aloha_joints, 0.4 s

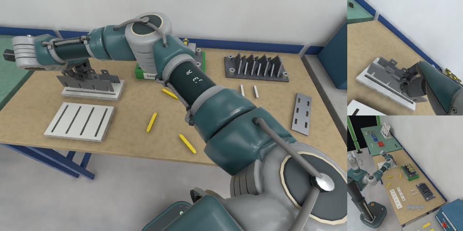R joints 92 8 -102 61 56 -86 99, 710 -22 100, 5 -5 -100, 75 -66 7, 1, tips 15 39 124, 24 55 125, 7 54 125, -10 42 56, -22 41 51. Torso joints 682. Base. Head -35 56. Camera 115 -42 541, 46 -32 -83, -57 -82 0
[1.602, 0.133, -1.779, 1.063, 0.977, -1.499, 1.725, 0.01, 0.015, 0.039, 0.124, 0.024, 0.055, 0.125, 0.007, 0.054, 0.125, -0.010, 0.042, 0.056, -0.022, 0.041, 0.051, 0.682, 0.000, 0.000, 0.000, -0.610, 0.977]

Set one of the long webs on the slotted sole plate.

[1.667, 0.251, -1.778, 1.256, 1.004, -1.556, 1.764, 0.00, 0.018, 0.060, 0.115, 0.022, 0.045, 0.122, 0.005, 0.044, 0.120, -0.011, 0.043, 0.056, -0.022, 0.041, 0.051, 0.680, 0.000, 0.000, 0.000, -0.609, 0.977]
